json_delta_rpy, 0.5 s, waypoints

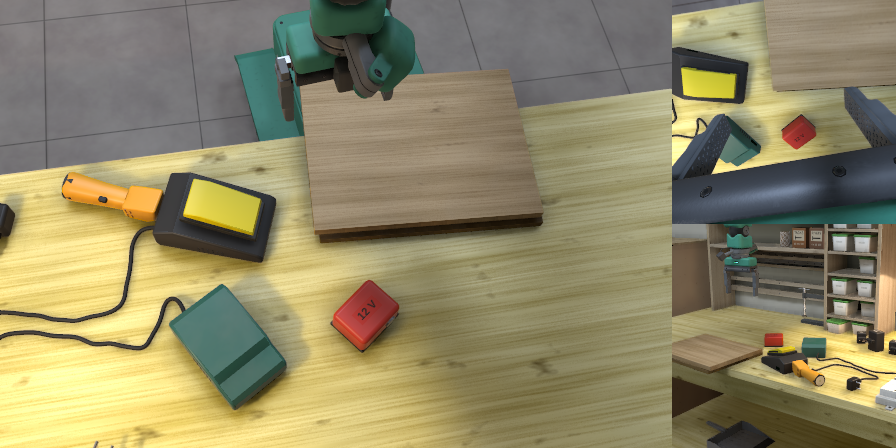R 490 -200 256, 0 0 -100, 0 100 0, 110. Camera 952 -366 973, -39 15 -91, 27 96 4

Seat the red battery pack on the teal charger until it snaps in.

{"arm": {"position": {"x": 18.8, "y": 5.5, "z": -7.2}, "rotation": {"roll": -2.3, "pitch": -1.8, "yaw": -4.7}}}
